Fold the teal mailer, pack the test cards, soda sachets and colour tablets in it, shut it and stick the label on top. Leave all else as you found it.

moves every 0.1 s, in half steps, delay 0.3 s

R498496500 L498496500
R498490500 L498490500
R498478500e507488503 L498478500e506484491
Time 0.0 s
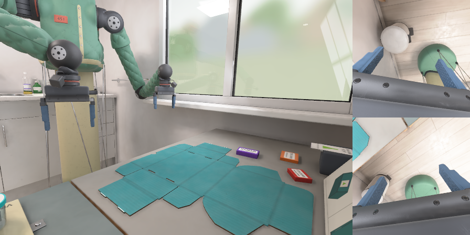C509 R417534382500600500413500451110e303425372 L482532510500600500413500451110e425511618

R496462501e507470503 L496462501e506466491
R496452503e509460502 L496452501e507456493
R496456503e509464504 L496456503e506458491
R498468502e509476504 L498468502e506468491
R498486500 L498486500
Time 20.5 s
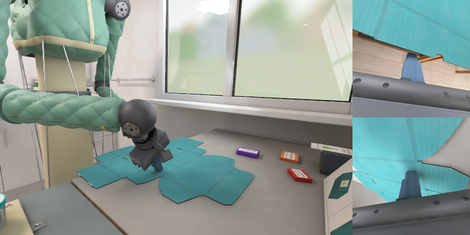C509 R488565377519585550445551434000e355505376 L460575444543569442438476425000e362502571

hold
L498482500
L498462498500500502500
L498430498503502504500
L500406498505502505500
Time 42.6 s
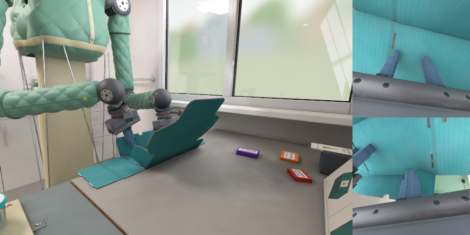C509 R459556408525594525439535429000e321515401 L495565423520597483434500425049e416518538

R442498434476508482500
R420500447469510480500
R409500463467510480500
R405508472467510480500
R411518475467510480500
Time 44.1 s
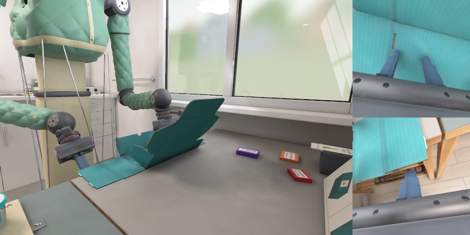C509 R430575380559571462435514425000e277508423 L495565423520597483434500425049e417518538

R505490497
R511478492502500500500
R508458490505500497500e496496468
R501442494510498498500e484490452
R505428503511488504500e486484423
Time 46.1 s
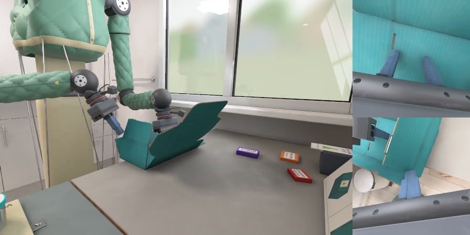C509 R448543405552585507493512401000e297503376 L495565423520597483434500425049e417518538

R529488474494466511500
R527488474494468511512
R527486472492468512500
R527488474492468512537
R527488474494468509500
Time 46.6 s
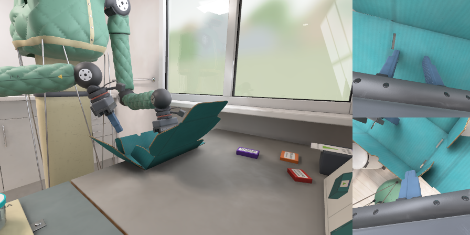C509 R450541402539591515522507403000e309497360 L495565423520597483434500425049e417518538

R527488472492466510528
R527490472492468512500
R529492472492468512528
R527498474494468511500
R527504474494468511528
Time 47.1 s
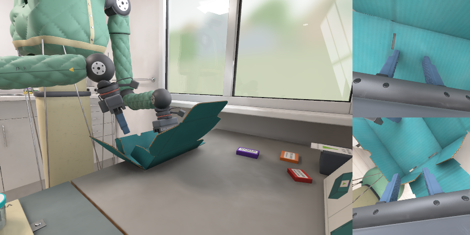C509 R457538394525595518550504413061e325491349 L495565423520597483434500425049e416518539

R526510476492468512500
R524512477492472510500
R514506487495482505500
hold
R498498502
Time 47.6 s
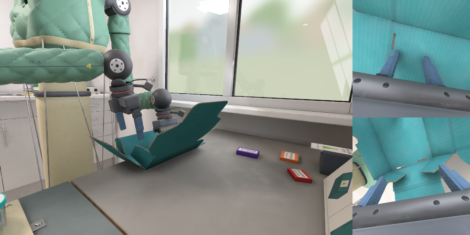C509 R465540387510598518572505431110e340485342 L495565423520597483434500425049e416518539

hold
R500502500
R502516491503502504500
R505530483505502505500
R503530487506500509500
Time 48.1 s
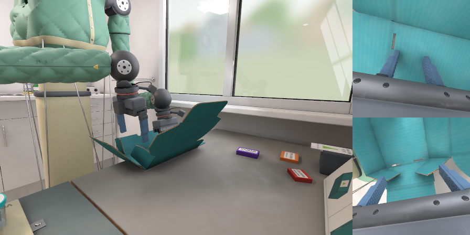C509 R466541385507598517576505435110e341485342 L495565423520596483434500425049e416518539

R500520498508500509500
R493508507505500505500
R481506518503498504500
R477504525503496504500
R477506527503494505500
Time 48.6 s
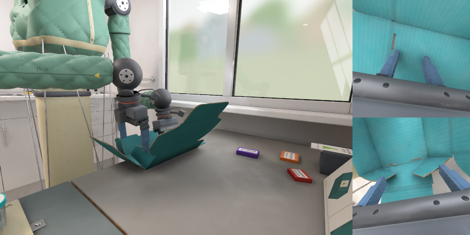C509 R467546382503598522575512434110e342485343 L495565423520596483434500425049e416518539

R479506529504492507500
R481508528504490507500
R486512521500492500500
R489516517494494493500
R488518513492494489500
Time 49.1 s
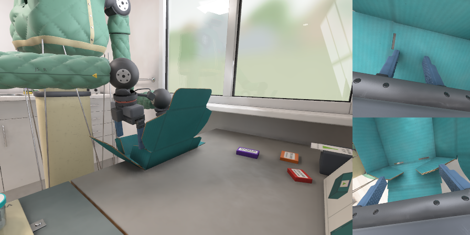C509 R462545388500598522577514438110e341486343 L495565423520596483434500425049e416518539

R492516512492496489491
R500514512494500493500
R511518514497504496475
R519522512497506496500
R520522510494508493503 L497510505500502502497
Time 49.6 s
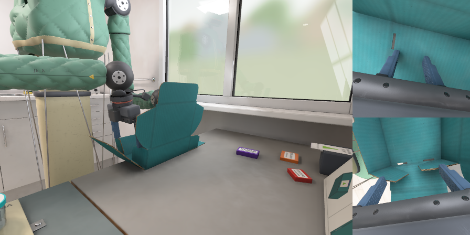C509 R460547390507598517581504441110e337486343 L495565423520596483434500425049e416518539

R516524509495510495500 L494486509
R510524508497510496500 L496460519497502507483
R501526506 L516442529489502515500
L539442543482502524484
R495524503 L553456550481502528500e534494516
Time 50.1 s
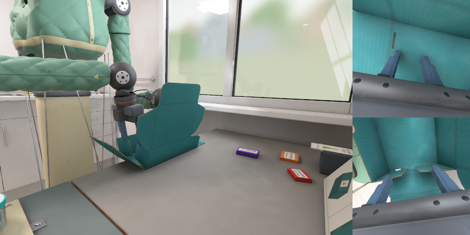C509 R464547392511598514577500437085e339488346 L494564424519597483434499425036e416518540

L562466553480502531485e539494510
L564470552480502531500e545494509
L565470548479502529500e550494504
L570472533481504528500e561492488
L575476509481504528500
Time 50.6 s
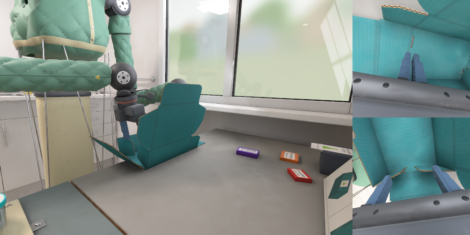C509 R465547393513598513576499435085e339488346 L506552435496594467436472429000e425516545

L575484477481502528500
L570494453479502529500
L550516443483502526500
L526540446488502519500
L500554459494500509500
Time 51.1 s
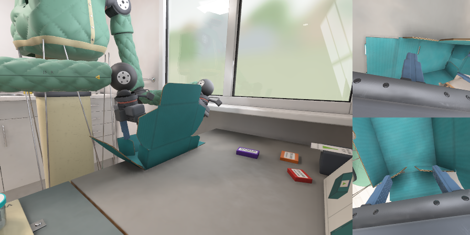C509 R465547393513598513576499435085e339488346 L526547437471583452445444438000e442514536

L481554477
L482534491
L491512498500500500500
L498498500
hold
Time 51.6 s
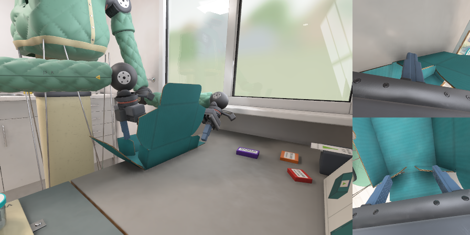C509 R465547393513598514577499436085e339488346 L529558427461574446452433443000e445514527

L496498499
L487500498
R493524497 L478500500498498498500
L468494513493492495500e453512512
L463488528486486493500e427516523
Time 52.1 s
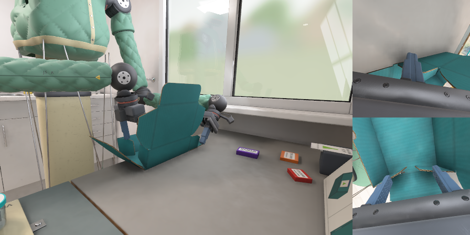C509 R465547393513598514576499436085e338488346 L528559427461574446452433443000e444514527

L455488532484480491500
L451488522482476493500
L444490507487476497500
L442492495490476500500
L443494479494478499500
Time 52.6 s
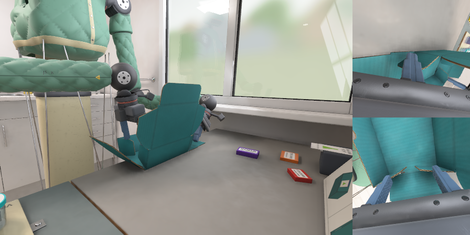C509 R465547393513598514576499436085e339488346 L519557432471570435455430444000e424518533

L449498468496480499500
L456502456498482500500e437502462
L470506453498484502500e452500455
L484506450498486502500
L493508456498488502500
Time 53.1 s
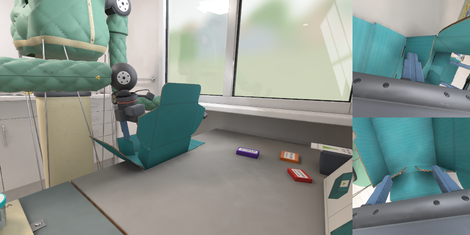C509 R465547393513598514576499436085e339489346 L505556428486566426466427441000e402519530

L498506470498492502500
L498502488500496500500
L499494516502504498500
L500484539501510496500
L503460546503508485500
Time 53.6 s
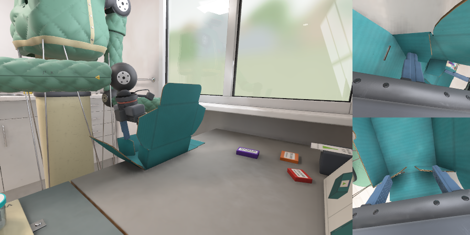C509 R465547393513598514576499436085e339488346 L502558418493565424474425439000e397519522

L506436538507502474500
L510422508510500467500e487498509
L515420474510498467500
L518424449510498467500
L521430441510500467500
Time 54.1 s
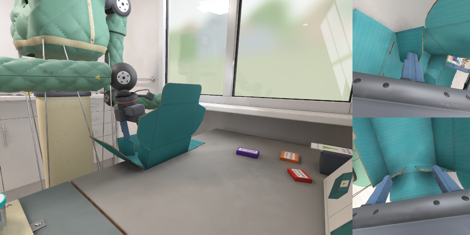C509 R465547393513598514576499435085e339488346 L503548426499568427461433437000e396518530

L520432439508500468500
L521438443506498470500
L531464451504500481500
L540496457e540502455
L544516465
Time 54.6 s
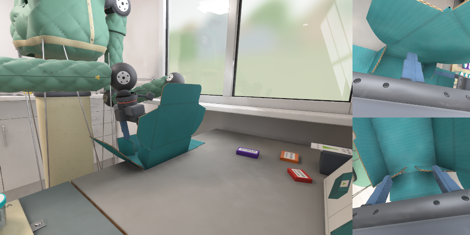C509 R465547393513598514576499435085e339488346 L508530412521571433445452432000e399519522

L533518473
R492526502499500506497 L498500502
L466482533
L459498561503502504500
L466524582506504509500
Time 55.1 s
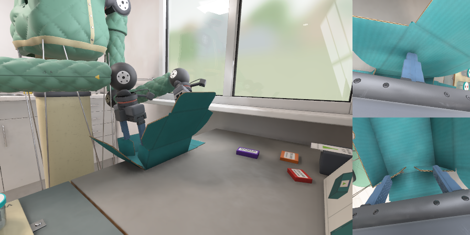C509 R465547392514598513576498435086e339488346 L517530403524571434442456431000e406519515

L474538593509506513500
L476540593509508513500e491498567
L476542595509508513500e491496567
L476542593509508513500e492492569
L480540594509508513500e498490570
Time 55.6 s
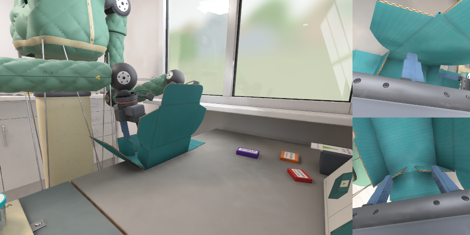C509 R465547393512598513576499435081e339489346 L508533421518575437442456431000e400519531

L484542593509508513500e501490567
L490546594509508513500e507490564
L494546591509508513500e508490560
L481544589509508513500
L461540579509508513500
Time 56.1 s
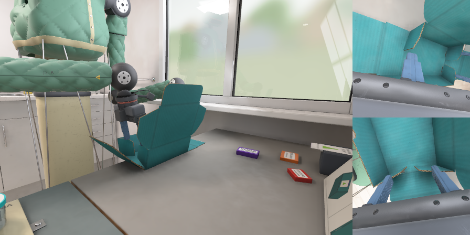C509 R465547393512598513576499436081e339488346 L503545445505581442442455432000e398516550

L439538561509508513500
L429534533508506511500
L440524494506506509500
L460514465506504507500e497508474
L481506469505502505500e505508473
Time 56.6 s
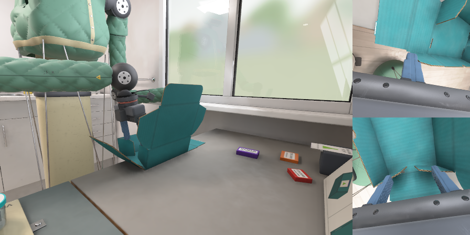C509 R465547393512598513577499436081e339488346 L494556465492585448443453432000e393512564

Le505504485
hold
hold
hold
L507496493
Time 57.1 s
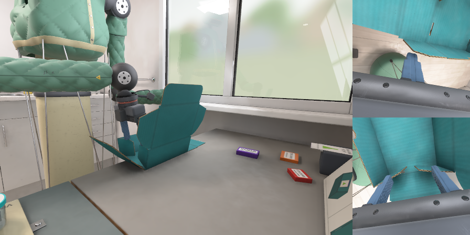C509 R465547393512598513577499436081e339488346 L487559461487587452443453432000e392513561

L517494484
L528490478502502502500
L532488475506504501500
L534486465509504502500
R494522499500502502503 L528486456509504502500
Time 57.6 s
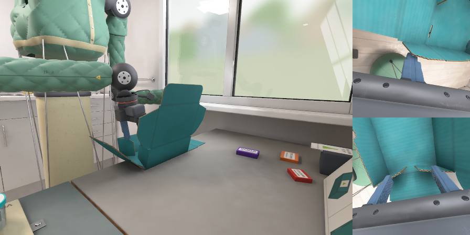C509 R465547393512598513577499436081e339488346 L490559459486587452443453432000e397514558

L519486443509504502500
L506490438511504502500e537512443
L489492437511502502500
L476496442511502502500
L465500450509504502500
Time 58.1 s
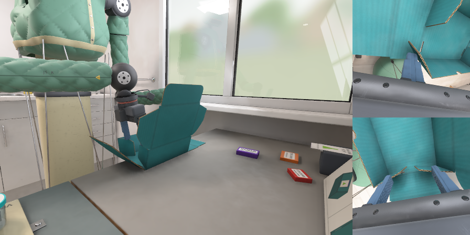C509 R465547393513598513576499435082e339489346 L497556447483590459442458431000e410517547

R492524500499500504500 L459504459509504502500
L451508471509504502500
L449508482509502502500
L462506491
hold
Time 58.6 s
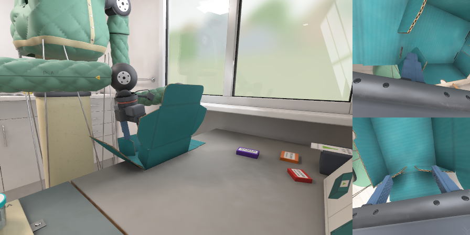C509 R465547393513598513576499435082e339488346 L489556434480593469440463429000e410518539

L518494507498500498500
L546490513493498495500
L565492530489496488500
L567496550487494478500e498496539
L547496572488492470500
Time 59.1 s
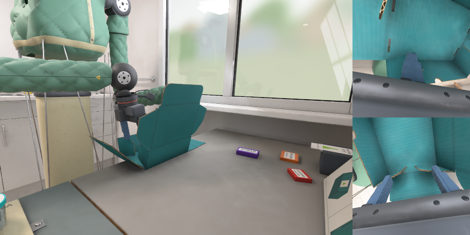C509 R465547393513598513576499435083e339489346 L486557433480593471440464428000e410518540

L522496587487492468500
L507494593487492468500
L505498595487490468500
L503512585488490470500
L502532579488492470500
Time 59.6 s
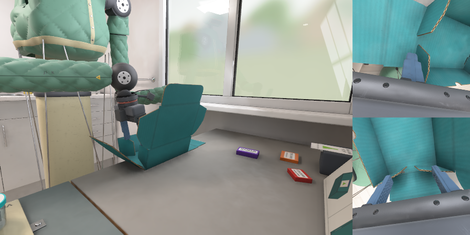C509 R465547393512598513576499435083e339489346 L498556449502591459437470429000e401515558

L501552567490492469500
L504566550490492469500e433478524
L513568524488492472500e453490497
L522562500489492474500
L529542482492494479500
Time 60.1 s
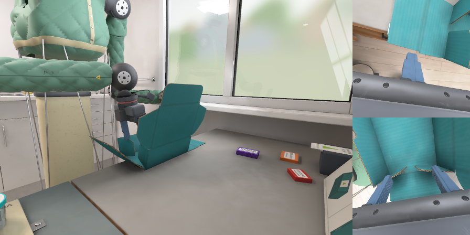C509 R465547393512598513576499435083e339489346 L499564470530582451435480426000e382507573

L530518476495496485500
L521504481498498490500
L505500493499498496500
hold
hold
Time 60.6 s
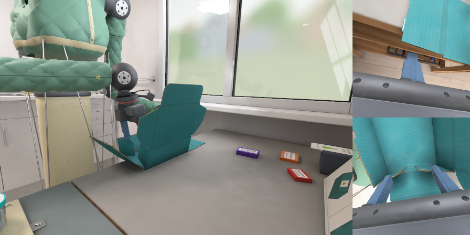C509 R465547393512598513576499435082e339488346 L506576469547571447436486425000e380508568

L507490494
L514478489
L514458491497502505500
L506440499494502509500
L500424500492502512500
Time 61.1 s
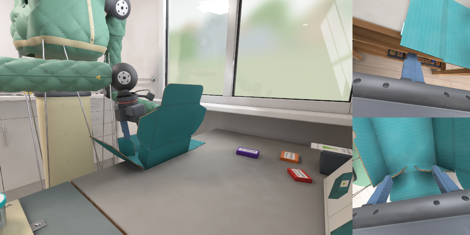C509 R465547393512598513576499435083e339488346 L507575468548570447436486424000e380509567

L492412491492500512500
L481406477493500514500e501502494
L470408465493502516500e501506484
L462416453494504520500e507510476
L454424444497506523500e514514467
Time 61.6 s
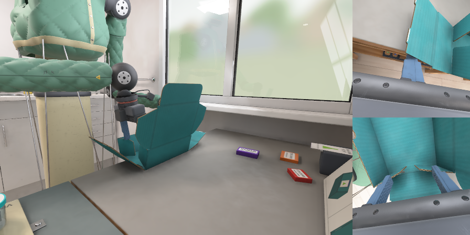C509 R465547393512598513576499435083e339488346 L507557466541571443437477426000e383508570

R494524501 L451444441499506523500
L454462446498506519500
L483488479499502506500
L514512520501498494500
L531524541500498488500
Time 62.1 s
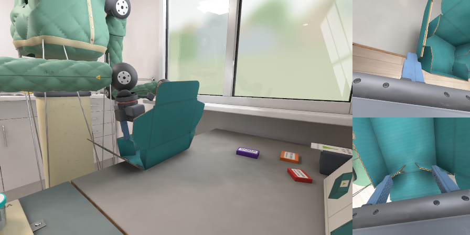C509 R465547393512598513576499435083e339488346 L496539453525576440440463429000e384511563

L533526544502498487500
L537526541511500496500
L540530535519504504500e554508505
L543528532524506509500
L541532532524506509500
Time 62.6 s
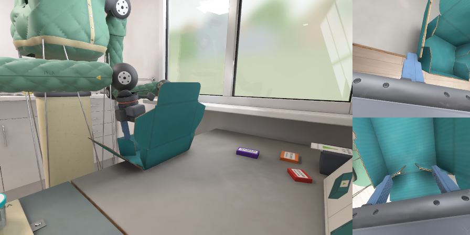C509 R465548393512598513576499435083e339489346 L501543459530575441439467428000e387510568

L544538524519504504500
L546548517515502501500
L549552512512502498500
L552550506510502498500
L557530480
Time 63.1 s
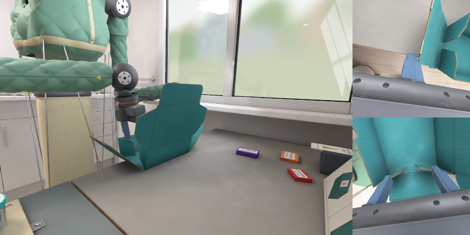C509 R465548393512598514576500435083e339489346 L513553466523586455437478425000e403511568

L561508459e561516447
L540498465
L513496485
hold
hold
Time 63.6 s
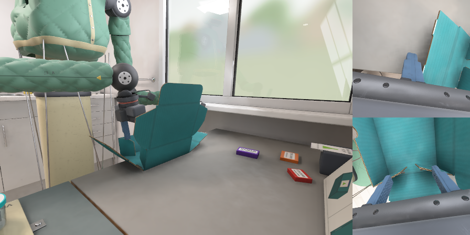C509 R465548393512598514576500435083e339489346 L528562462523588459436482425000e416514560

hold
hold
L514510477502506500500
L526514456504510499500
R491522498 L516490458500506498500
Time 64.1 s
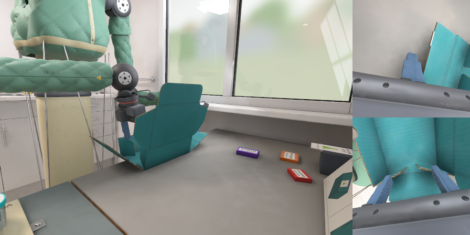C509 R465548393512598514576500435083e339489346 L529561461523588459436482425000e416514560

L494460473494502501500
L480442480490500502500
L477436478488500502500
L466430464487498505500
R492522500498500502489 L452420446485498507500e477508466
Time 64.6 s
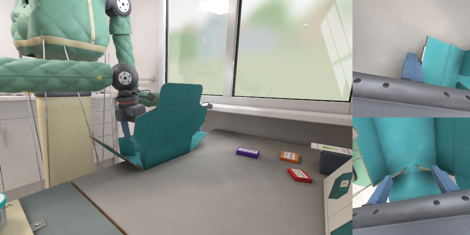C509 R465548393512598514576500435083e339489346 L531558453521588457433481428000e421515556

R491526498 L437424431484498509500e470512455
R491532498498500502476 L430438425484500509500e470512451
R491532498 L429458423484500511500e465510450
R494528499 L435476430486500511515e466508452
L453486448489500508500
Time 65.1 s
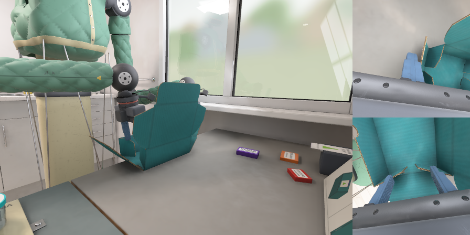C509 R465549393512598514576500435060e339489346 L519540441517583446436468430000e414517549

R494528499 L474492471495500503538
L487500486
L490510490500500500540
L490520492
L490524492500500500518
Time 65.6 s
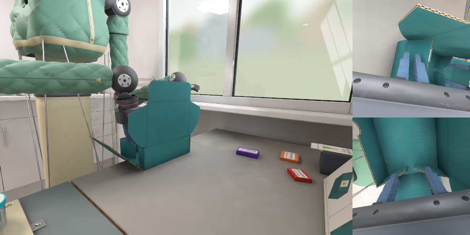C509 R465549393512598514576500435056e339489347 L507535427512579439438458433031e408518542

L490532492
L490532490
L488534490
L487534488500500500491
L485534487
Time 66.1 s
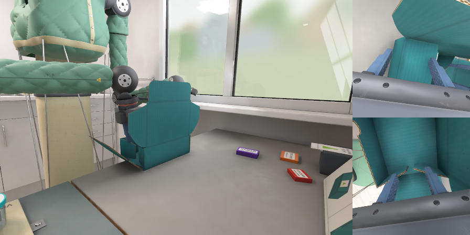C509 R465549393512598514576500435056e339489347 L505542425512578439438458434077e405518541

L487532486504500497495
L490534490512500489500
L493534493521500481497
L497534495524502479500
L502526500526500476485
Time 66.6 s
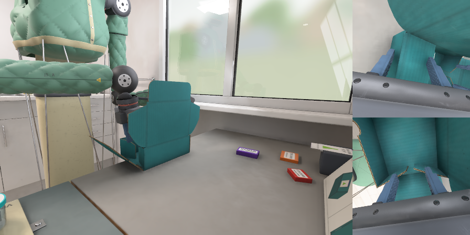C509 R465549393512598514576500435056e339489347 L502550422513579440438460433068e402518539

L502526500526500476500e492502479
L502524502524500479490
L505516505520502486490
L505508505513502491490
L510502510505500497490
